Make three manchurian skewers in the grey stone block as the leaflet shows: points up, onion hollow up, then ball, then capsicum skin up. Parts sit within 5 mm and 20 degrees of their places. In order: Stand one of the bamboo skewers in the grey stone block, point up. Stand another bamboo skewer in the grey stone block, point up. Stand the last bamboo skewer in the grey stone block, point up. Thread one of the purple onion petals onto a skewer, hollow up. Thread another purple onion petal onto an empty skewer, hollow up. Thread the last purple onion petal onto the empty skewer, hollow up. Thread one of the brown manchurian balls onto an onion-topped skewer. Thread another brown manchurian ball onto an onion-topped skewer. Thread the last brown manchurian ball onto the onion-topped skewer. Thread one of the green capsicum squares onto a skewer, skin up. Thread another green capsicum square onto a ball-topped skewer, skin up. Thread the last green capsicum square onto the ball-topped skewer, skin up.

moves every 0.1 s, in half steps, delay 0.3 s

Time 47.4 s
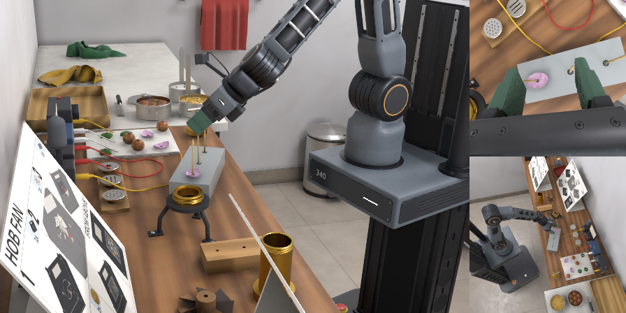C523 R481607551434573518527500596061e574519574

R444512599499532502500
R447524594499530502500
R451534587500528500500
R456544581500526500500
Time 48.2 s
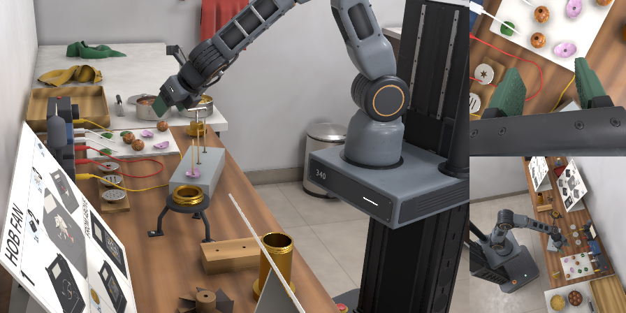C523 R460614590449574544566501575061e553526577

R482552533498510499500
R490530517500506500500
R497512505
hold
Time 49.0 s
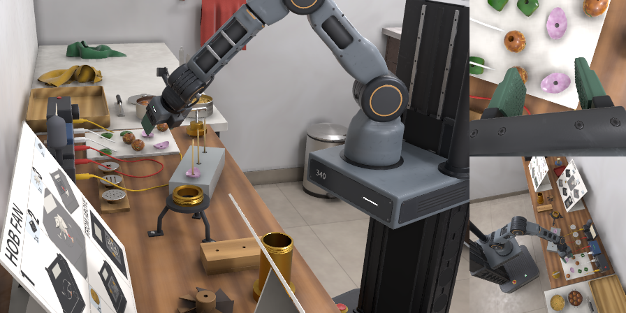C523 R453630604458574551577500564061e538537581

R501548503
R500530500
hold
hold
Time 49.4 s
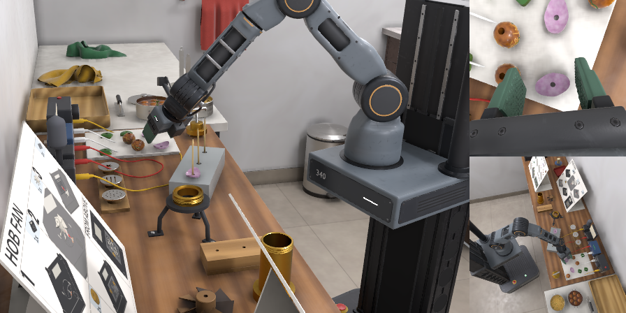C523 R453638605456575549575500566061e535540581

hold
R501502498499498502497
hold
R500502500500500500500
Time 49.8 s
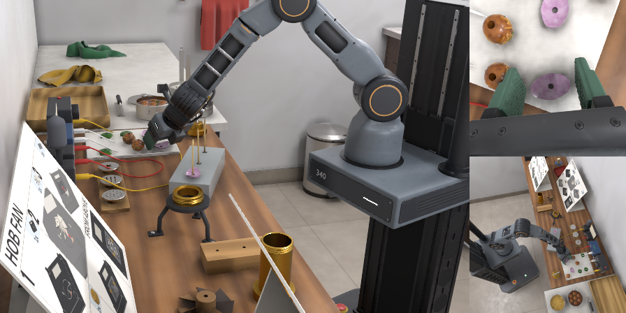C523 R453641605456575550575500566061e533541581

hold
R500502500500500500497
hold
R500502500497500501497
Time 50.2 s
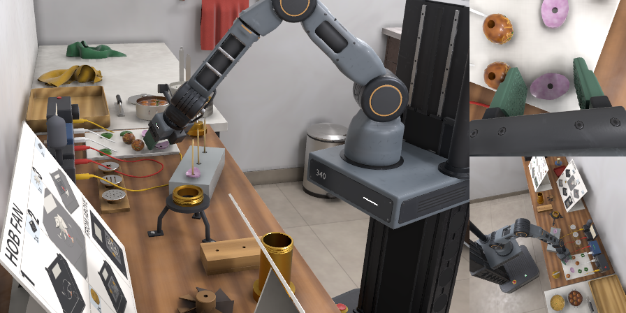C523 R453641605456575550574500567058e533541581

hold
R498502499500500500497
hold
R498502499499500502497
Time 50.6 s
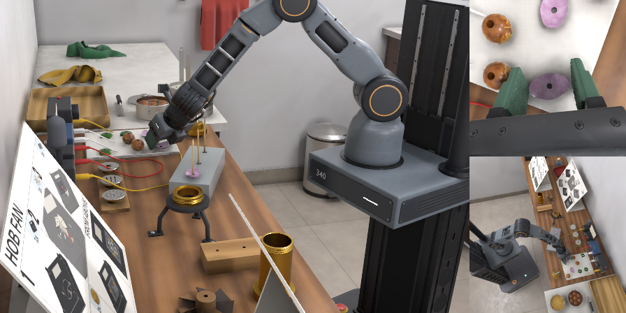C523 R453641605455575549574500567052e533541581

hold
R500502500500500500497
R500502500500500500500
R500488496
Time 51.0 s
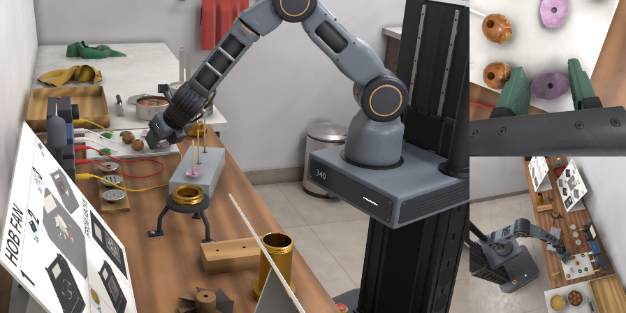C523 R453641605455575549574500567048e533541581

R502462492499498502500
R507430488499496502500
R512408484501494503500
R516398477501490503500
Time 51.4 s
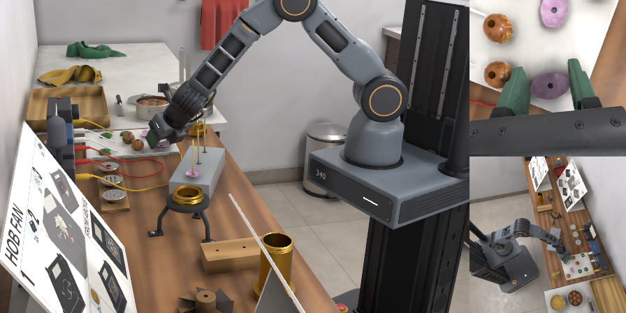C523 R453639604455575549574500567047e533541581

R523398467502486504500
R534408453502482504500
R543422437502478501500
R553442425501474498500
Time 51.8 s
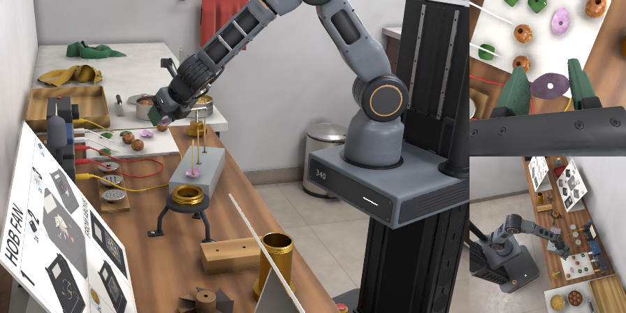C523 R456621600451574547570501571047e544531580

R561462415501470498500
R565482409499466497500
R567494405499464497500
R563504408499464497500
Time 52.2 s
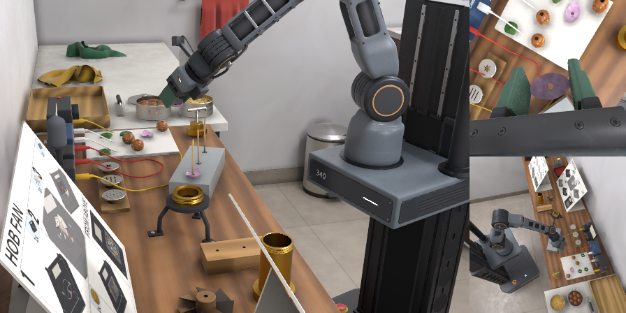C523 R465606587443573539557501582047e561522578

R555510414499468497500
R543514426499472497500
R532516435499474497500
R521512454499482497500
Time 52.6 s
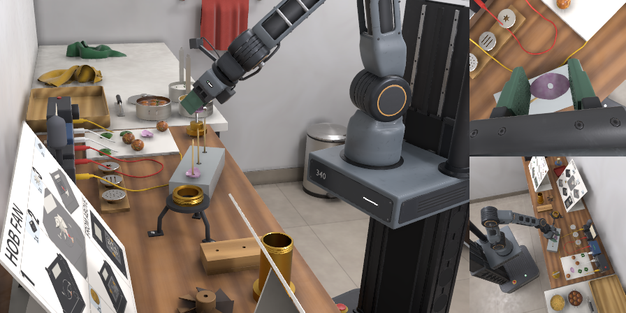C523 R479604568436573524535500594047e576519578

R509506477
hold
hold
hold
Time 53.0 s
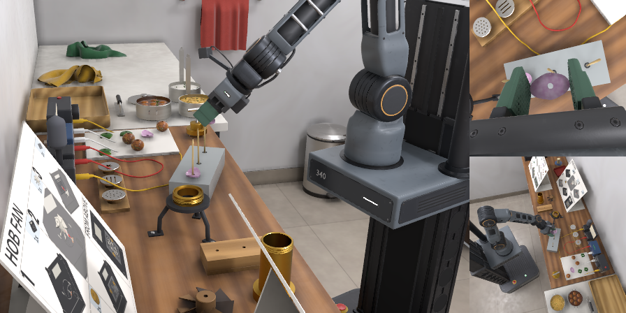C523 R485607557434574514521500598047e579518577

R478504505
R460506511
R464510509
R484510504
R499516502
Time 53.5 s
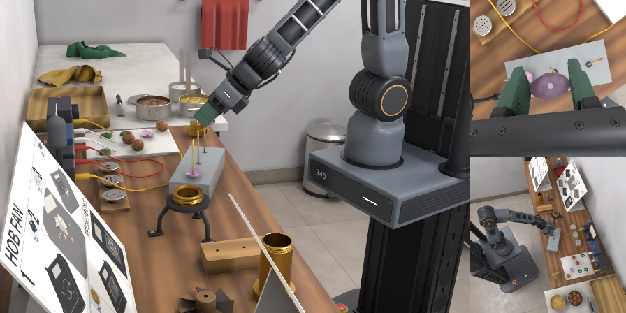C523 R484607557435574514520500598047e578518577

R500528500
R503546499
R503558499
R504562500
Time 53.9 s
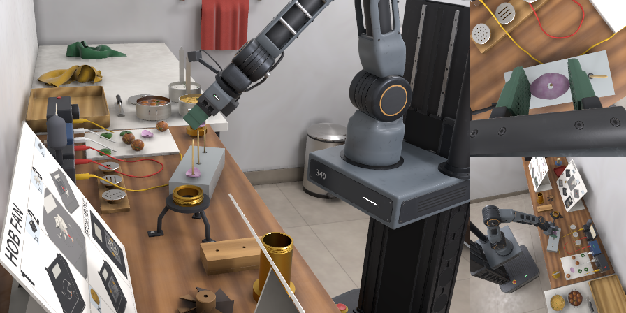C523 R479609558435574514521500598047e573519576

R504558500
R503552499
R500546500
R500538500
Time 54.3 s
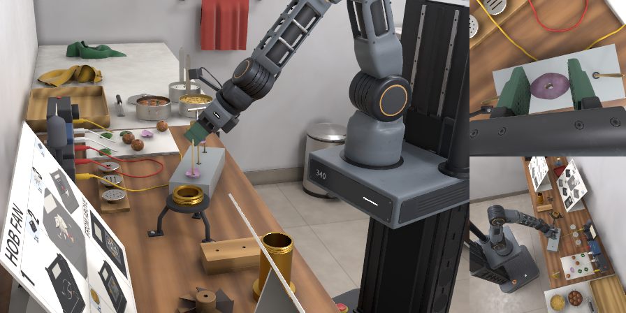C523 R480620558435574514521500598047e566521573

R502528501
R503516499
hold
R500500500501498498500
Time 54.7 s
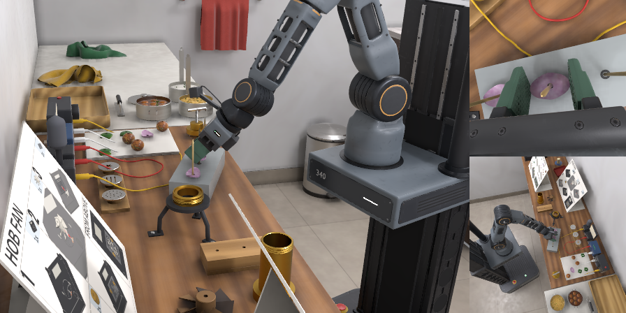C523 R480630558434574514520500598047e559524570

hold
hold
R500500500498500499514
hold
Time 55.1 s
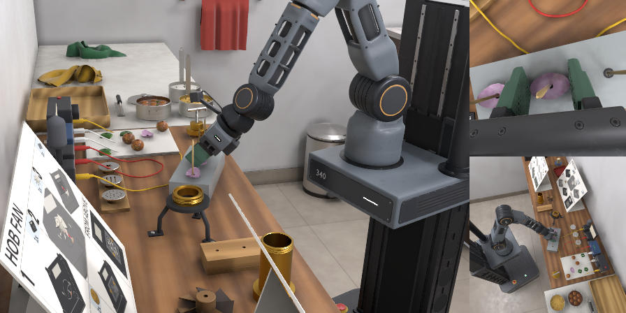C523 R480632558434574513520500598047e558525569

hold
hold
hold
hold
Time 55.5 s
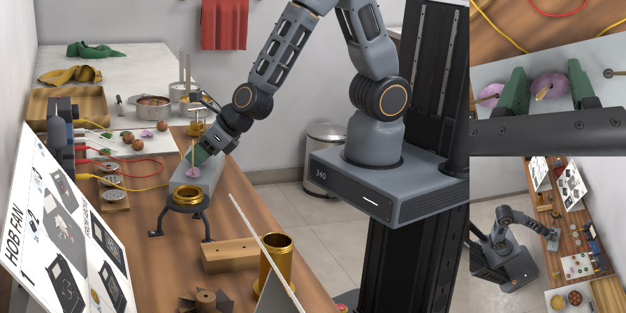C523 R480632558435575513520500598047e558525570

hold
hold
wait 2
R500496500
R508476498500502500500
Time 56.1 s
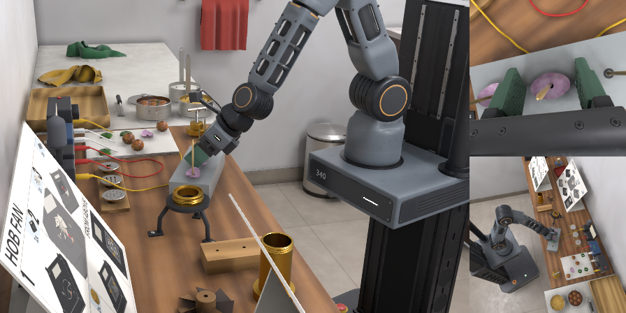C523 R480632558435575513520500598061e558525570

R518452497
R527428498
R528412503499496502500
R511410523500490504500
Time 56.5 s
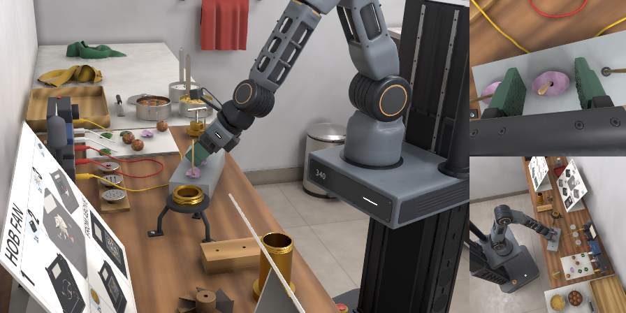C523 R481629558435575513520500598061e560524570

R490416548502484508500
R462444570502480508500
R445472583502478508500
R432492588501474505500
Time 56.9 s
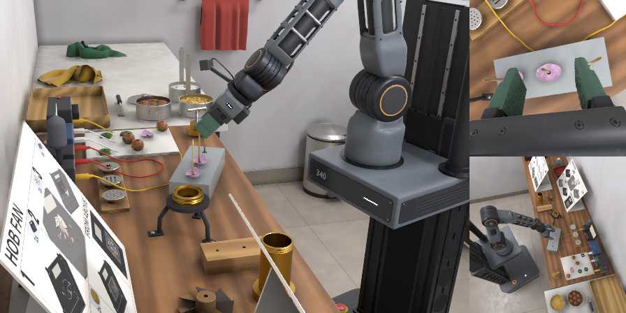C523 R485612561433574510516501599061e576519577

R431500587501472503500
R432500585501472498500
R434504586503474495500
R435510587503474490500
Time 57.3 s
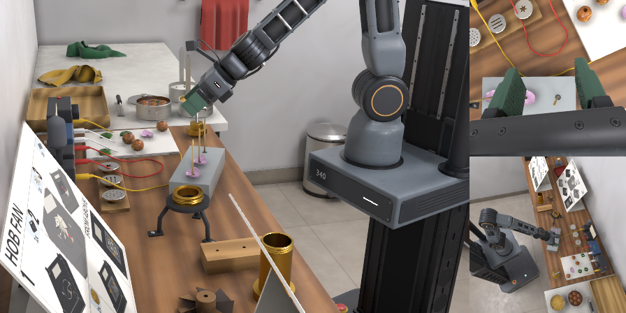C523 R473607577429570498499501600061e577518581

R436518585504476490500
R442526579505478489500
R448536574505480489500
R451544569506482490500
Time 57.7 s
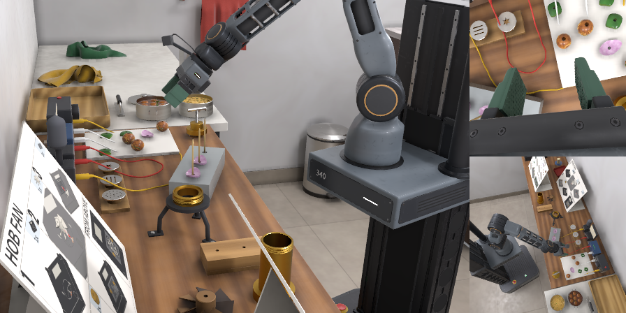C523 R459608595434573485479501598061e563522587

R454552563506484490500
R459558555505488491500
R464562548503488490500
R472556539502490492500
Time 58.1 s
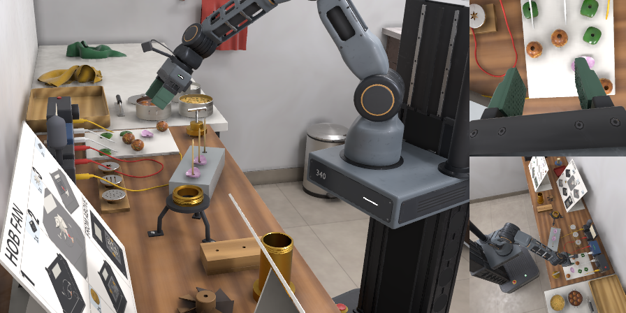C523 R448616610443579479465500594061e548531596

R478548529503492495500
R489528514
R497510505
hold
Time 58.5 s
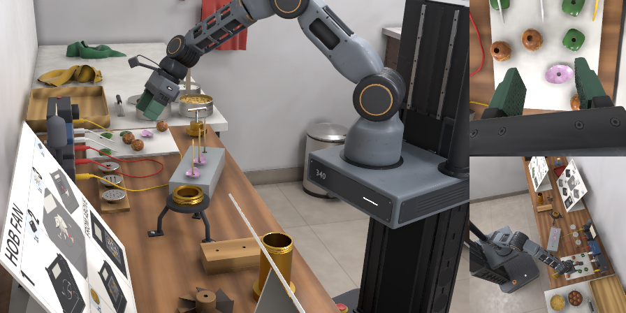C523 R441628619450583476457500590061e536543603

hold
R497524498500502500500
R495546497498504499500
R495556497
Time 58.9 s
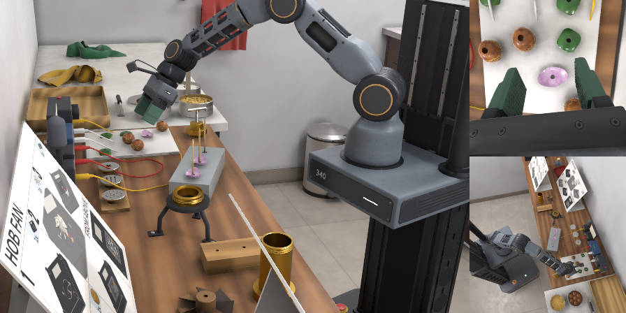C523 R440630620450583476456500590061e533546605

R497548501
R500528500
R500510500
R500500500
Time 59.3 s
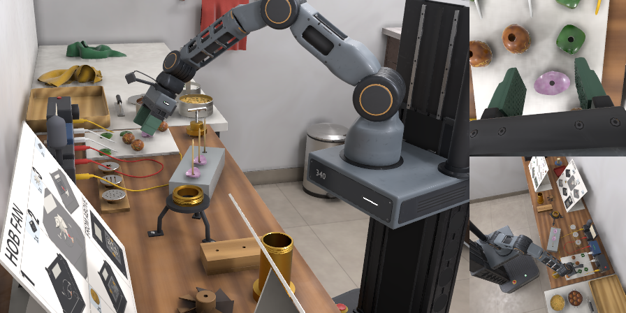C523 R440639620450584476458501591061e531550606

hold
R500500500500500500497
hold
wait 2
R500500500500500500497
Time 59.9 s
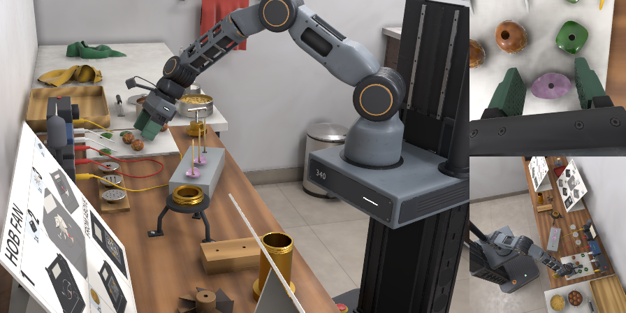C523 R440642620450583476458501591061e530551606

hold
R500500500500500500497
hold
R500500500500500500497
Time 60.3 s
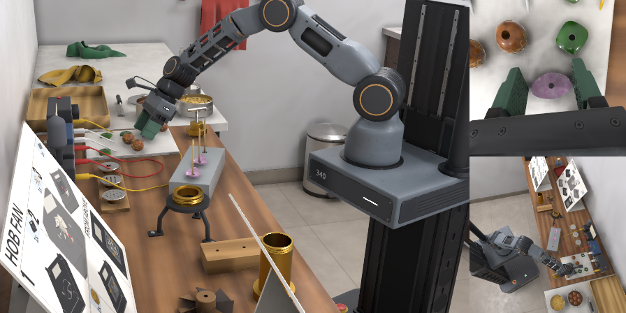C523 R440642620450583476458501591055e530551606

hold
R500500500500500500497
hold
R500500500500500500497
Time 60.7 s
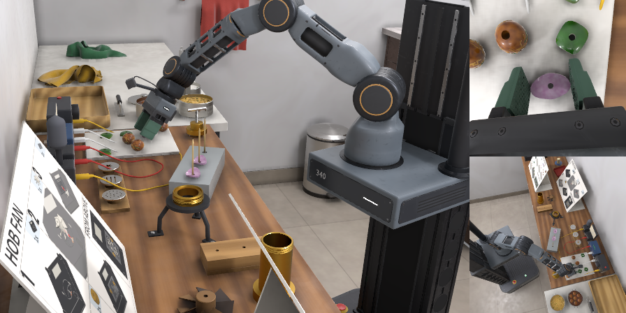C523 R440642620450583476458501591049e530551606

hold
R500496500
R505472496502504501500
R510444492502506501500
R517418484501506503500
R520404479498508503500
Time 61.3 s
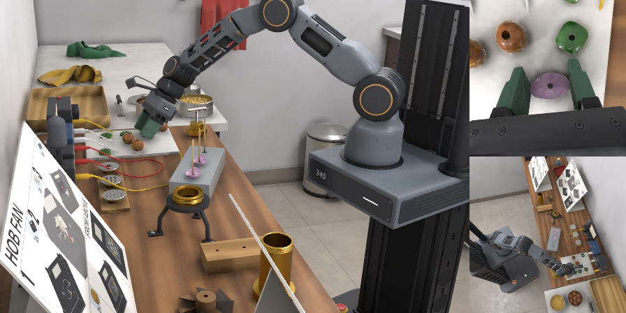C523 R440641620450583477458501591047e530551606

R527398472498510508500
R536404464497512510500
R548418452495516511500
R559430442494518513500
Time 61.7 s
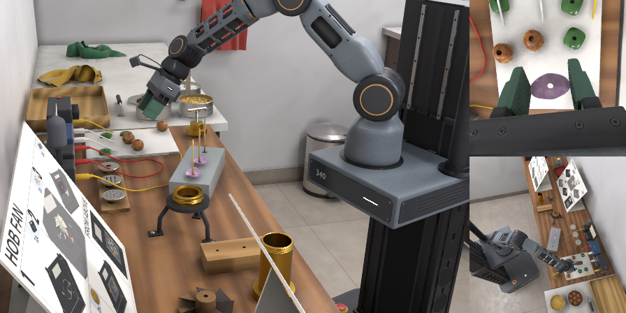C523 R443623617447582480464499593047e537541602

R569450432493522515500
R574468428493526515500
R578486426494530513500
R577496427497530512500
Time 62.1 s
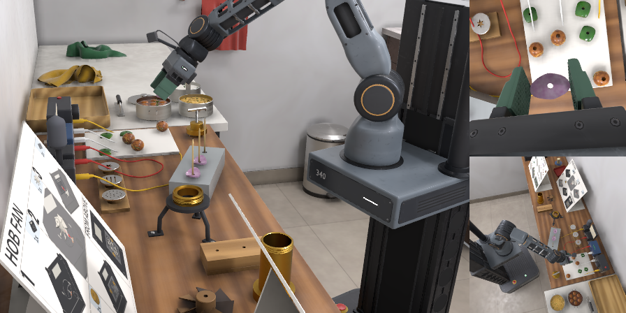C523 R454607606437576484475500597047e553527594

R559502449499524506500
R537504471500516500500
R521504480500510500500
R518502478500508500500
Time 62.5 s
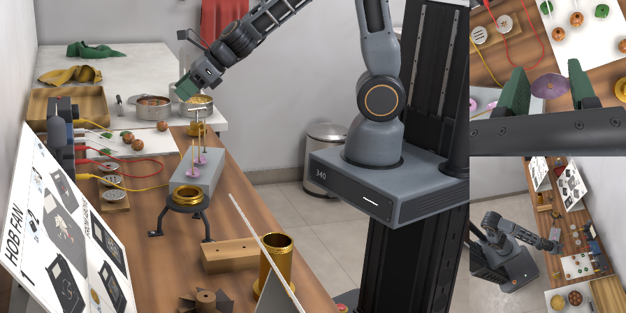C523 R470604591428569497496501600047e572519585

R520500479500508500500
R520502482500508500500
R522504479499510497500
R532504466499514495500
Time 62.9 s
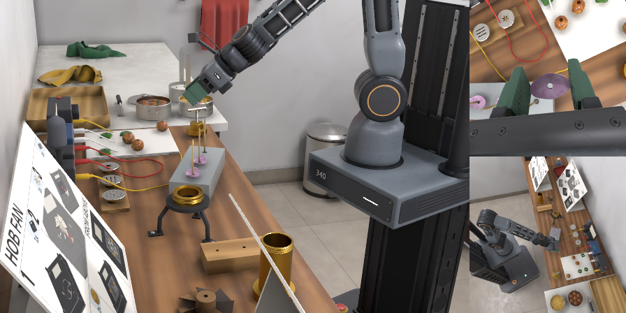C523 R475604587428569503504500600047e578518583

R547508454499520490500
R549514450498520485500
R539516458497518486500
R523512474497512489500
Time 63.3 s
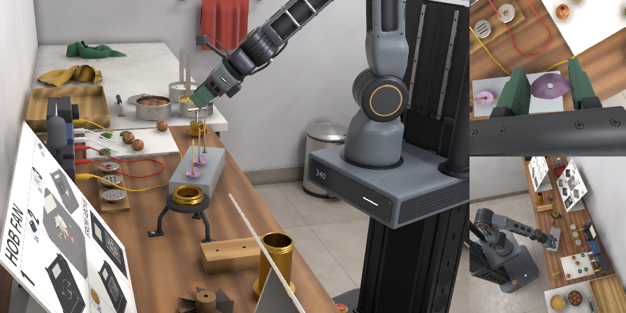C523 R481605581430571509513501599047e582517582

hold
hold
hold
R476502504
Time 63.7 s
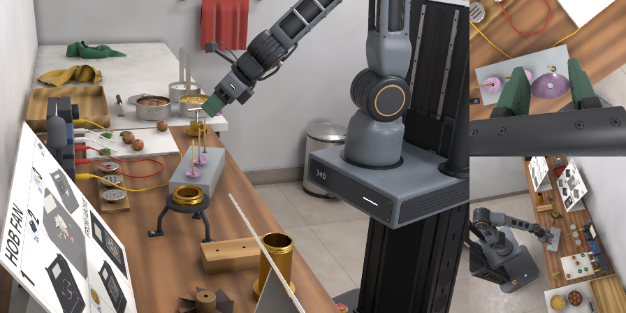C523 R489607574437576516524500597047e586517581

R457504509
R463508508
R485510505
R497516501
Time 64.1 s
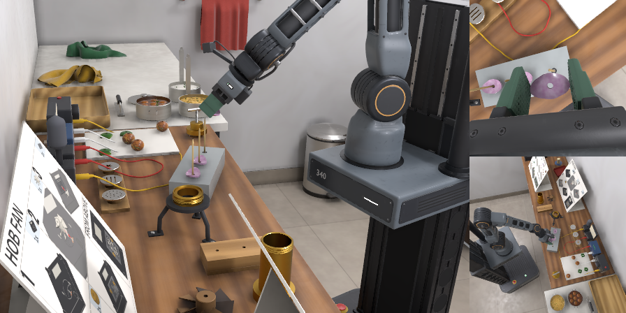C523 R486607575437577515524500597047e584517581

R498528499
R500544500
R503558499
R502562501
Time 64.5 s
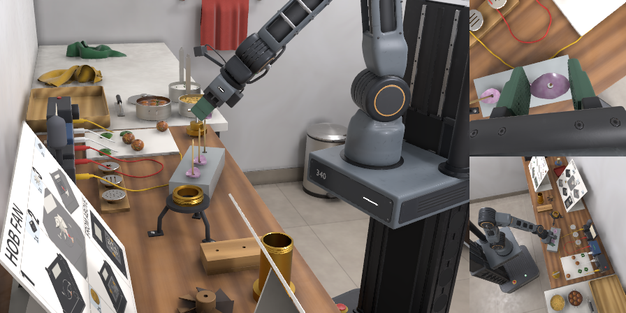C523 R482611576438577515524500597047e578518580

R502560501
R502552501
R503546499
R501538498
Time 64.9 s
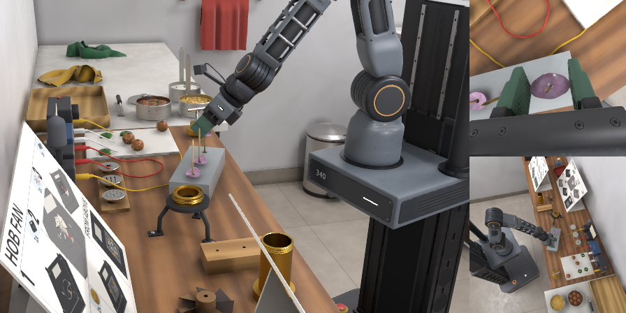C523 R482622576437576515524500597047e570520578

R500528500
R500514500
hold
hold
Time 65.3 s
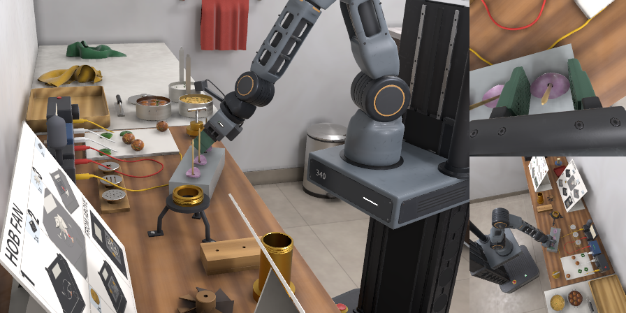C523 R483631576437576515524500597047e562522577

R500502500500500500508
hold
hold
hold
R502498501
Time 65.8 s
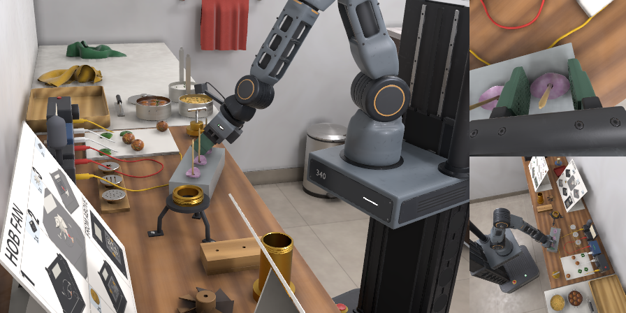C523 R482632576437576515524500597047e560523577

R507484500499500497500
R514466497
R519448495
R522440495
